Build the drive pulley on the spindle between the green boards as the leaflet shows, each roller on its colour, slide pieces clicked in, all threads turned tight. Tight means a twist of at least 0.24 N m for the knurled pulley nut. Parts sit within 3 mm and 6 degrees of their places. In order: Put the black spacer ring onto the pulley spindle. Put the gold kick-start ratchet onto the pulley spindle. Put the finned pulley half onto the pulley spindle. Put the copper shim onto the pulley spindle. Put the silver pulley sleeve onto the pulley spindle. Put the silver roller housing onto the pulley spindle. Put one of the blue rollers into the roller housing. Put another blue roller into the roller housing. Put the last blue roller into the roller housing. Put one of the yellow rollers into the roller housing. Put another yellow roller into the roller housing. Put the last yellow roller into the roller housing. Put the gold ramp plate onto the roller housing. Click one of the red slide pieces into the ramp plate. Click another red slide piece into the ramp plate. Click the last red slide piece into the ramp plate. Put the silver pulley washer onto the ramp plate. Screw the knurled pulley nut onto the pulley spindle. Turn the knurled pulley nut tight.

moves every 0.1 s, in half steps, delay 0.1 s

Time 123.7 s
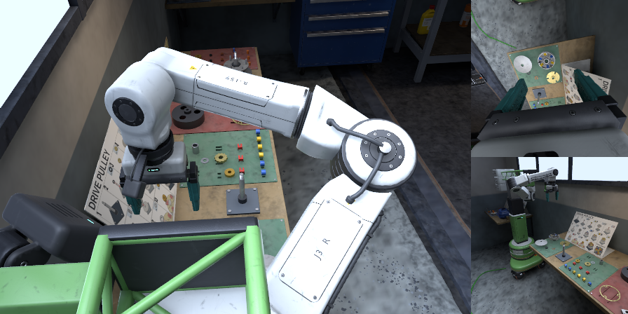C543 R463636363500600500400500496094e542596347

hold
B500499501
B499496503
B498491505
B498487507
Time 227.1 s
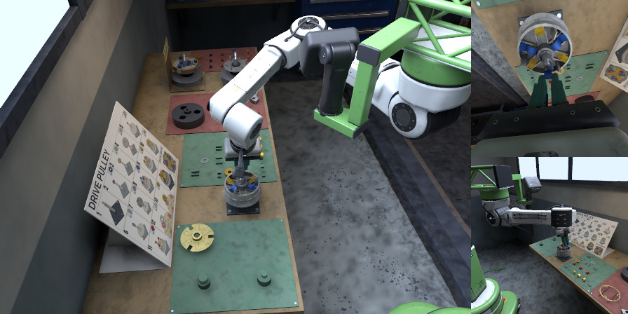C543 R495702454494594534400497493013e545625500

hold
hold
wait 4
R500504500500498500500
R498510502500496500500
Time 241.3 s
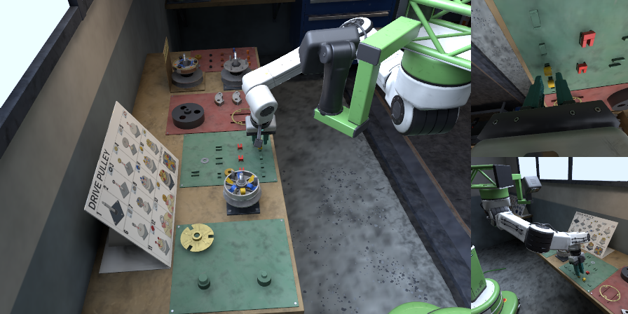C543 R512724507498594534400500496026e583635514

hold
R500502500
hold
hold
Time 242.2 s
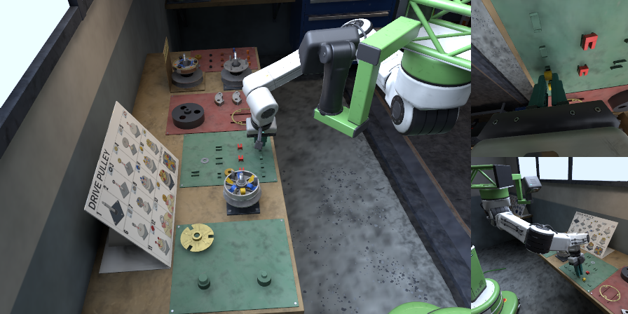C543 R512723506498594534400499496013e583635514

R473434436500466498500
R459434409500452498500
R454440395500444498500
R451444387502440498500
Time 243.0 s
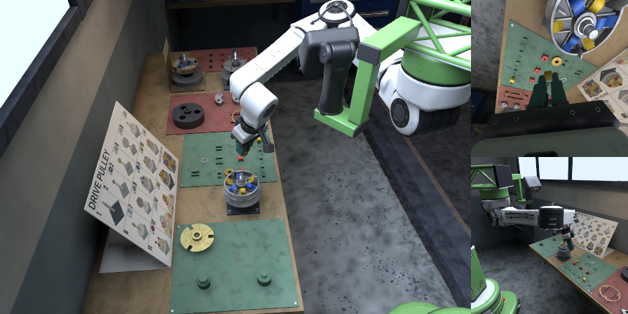C543 R494697465476594525432502426013e562617507

R463484411500454500500e442496472
R473514438500468500500e454512479
R485538463500480500500
R493538484
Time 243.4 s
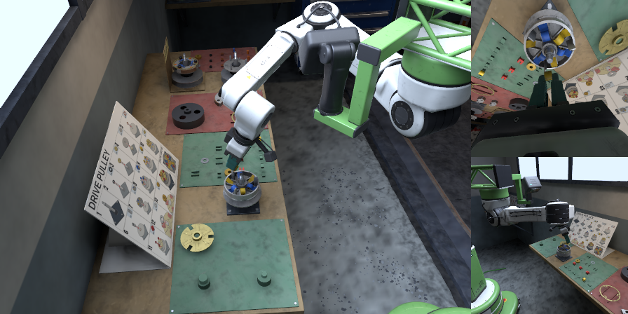C543 R489698451471594519452503412013e553617503

R498528496
R500514498
hold
R502500500
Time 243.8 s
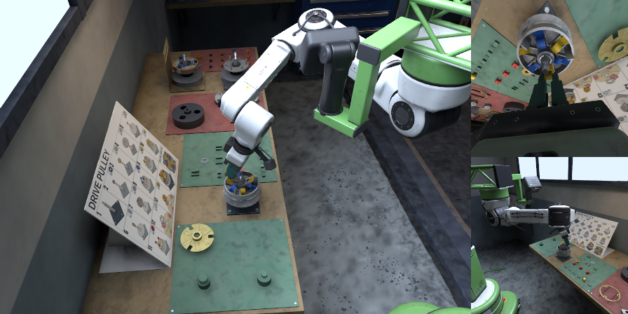C543 R488703450471594519454503411013e550621503

hold
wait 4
R496500498500494500500
R494502498500490498500
R496506498
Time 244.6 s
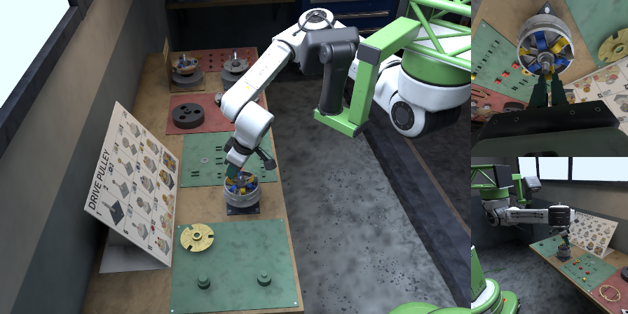C543 R488703449470594518455503411013e550621503

R498510498
R500514500
R500516502
R502514502
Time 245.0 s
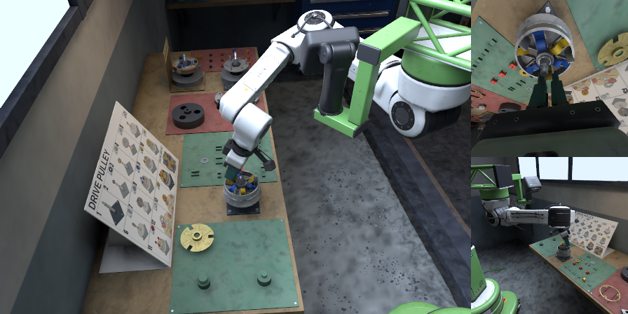C543 R487706449471594517458503409013e550623503

R502514502
R502512500
R500510500500498500500
R500508498
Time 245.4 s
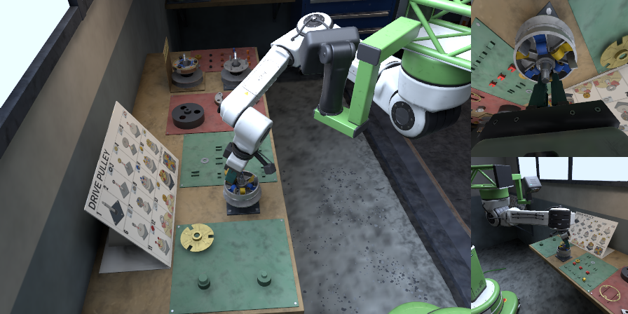C543 R488709450471594517458503409013e550625503

R500508498500498500500
R500506498
hold
hold
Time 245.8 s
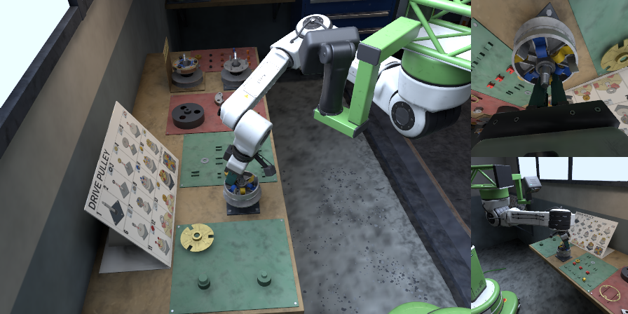C543 R487710449470594517459503409013e549625502

hold
R500498500500500500510
R500498500500500500504
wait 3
R500500500
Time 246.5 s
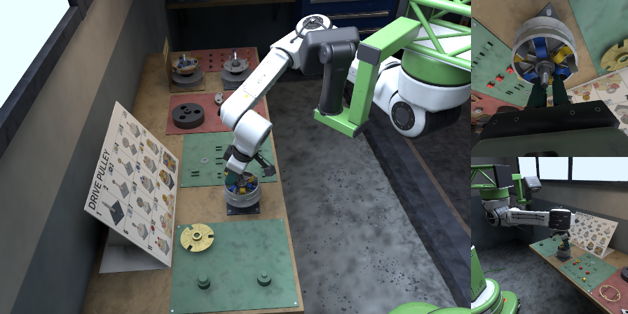C543 R487710449470594517459503409017e549625502

hold
hold
R500486500
R500468500
R502448504500502500500
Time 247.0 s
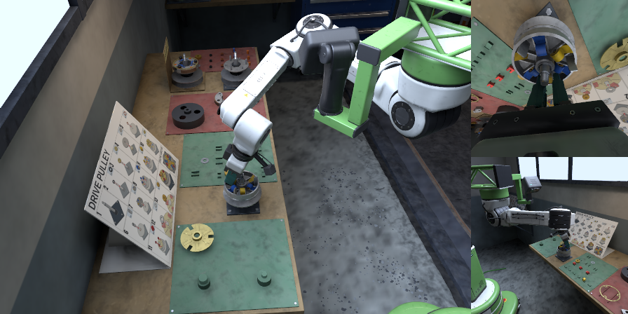C543 R487708449470594517459503409017e550625502

R505440514500506500500
R513450539500518500500
R523470566500532500500
R533492594498544502500e566500529
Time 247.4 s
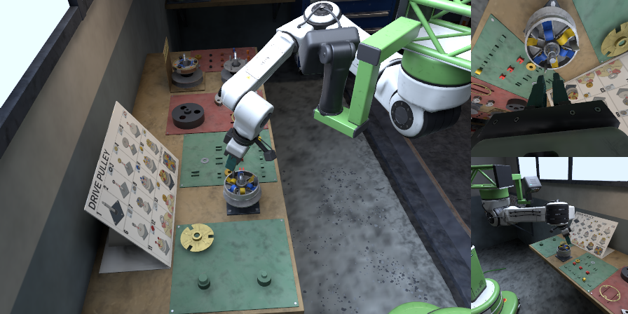C543 R490697457473594520447503415017e557616505

R538508609498550502509
R543518615500554500500
R543520615500554500500
R543520615500554502500
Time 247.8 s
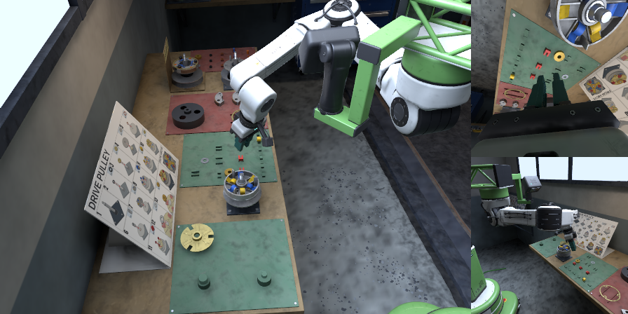C543 R497699478480594528422502437019e568618510

R543522613500554502500
R540526609500552502500
R538534603500548502500
R535544592500542500500
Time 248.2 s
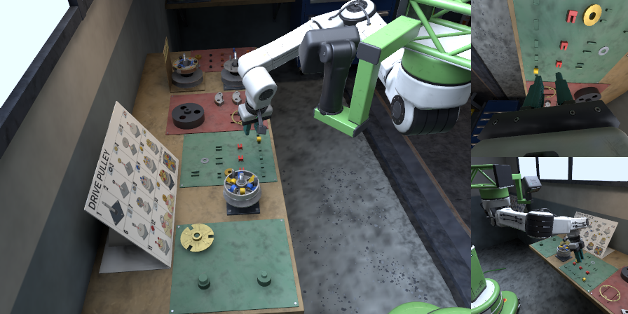C543 R506706505492594533403500475026e583622514

R528552576500536500500e518542505
R520556553500526500500
R512554531502516502500
R505542512
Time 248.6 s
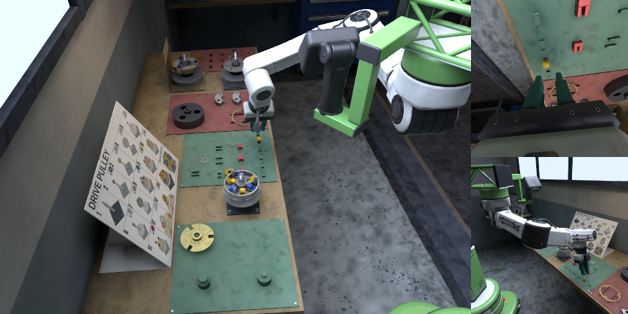C543 R511717517499594534400500495026e586630515

R500528504
R500512500500500500500
hold
hold
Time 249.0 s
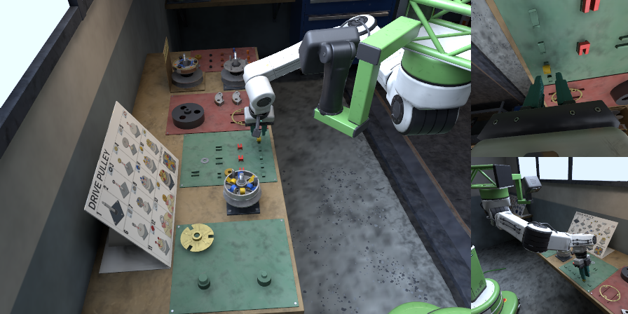C543 R511721517499594534400500496026e585632514

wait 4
R502508500
R504518500500500500481
R504520500
R500516500
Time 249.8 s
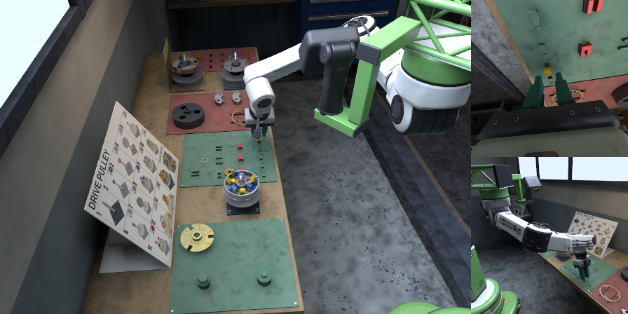C543 R511723517499594534400500496026e585633514

hold
R500502500
hold
hold
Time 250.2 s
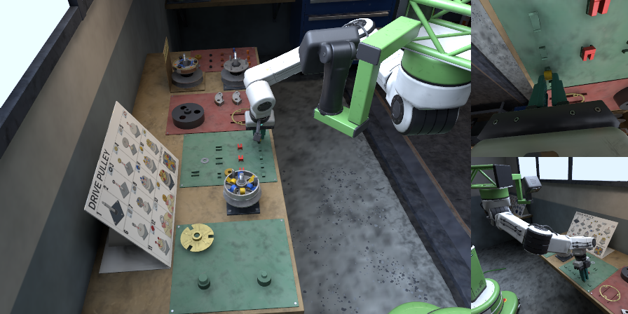C543 R511725517499594534400500496013e585634514

hold
hold
R500484500
R500466494500502500500
R496444474500512500500
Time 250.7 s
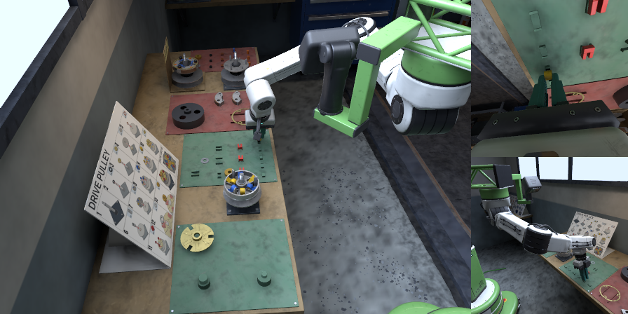C543 R511722517499594534400500496013e585632514

R492434448500524498500
R488436421500536498500
R486446399500546498500
R485454387500550498500
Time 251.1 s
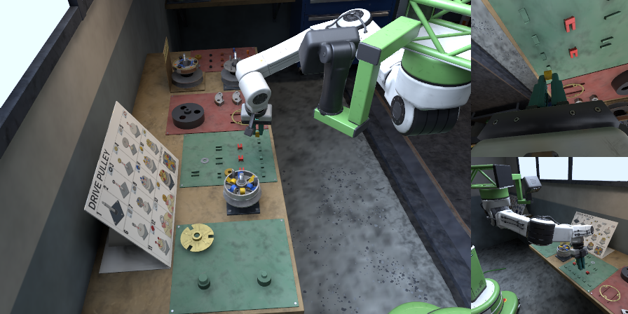C543 R509709501507594534402500521013e576626513

R483460385498552496500
R483464383498554496500
R483464383500554498500
R483466385500552498500e421486466
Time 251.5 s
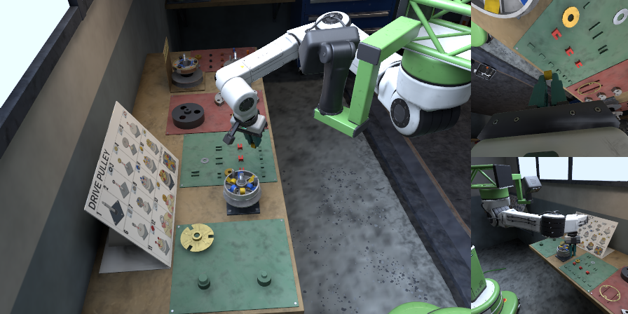C543 R506701477521594527417502556013e559627507

R484468389498550498500e423484462
R486476399498546498500
R488490415498538500500
R492516442500526500500
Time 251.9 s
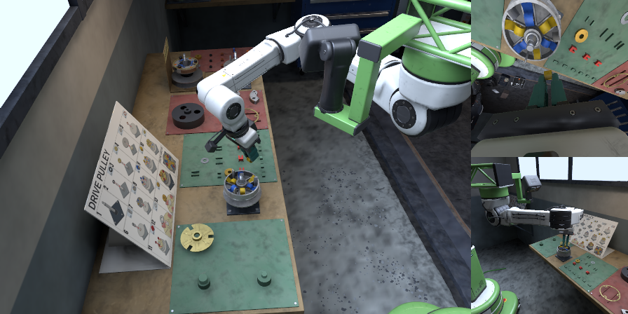C543 R503696455529594518440503580013e546626500

R495532466500516500500
R499534484
R500526494
R498512500
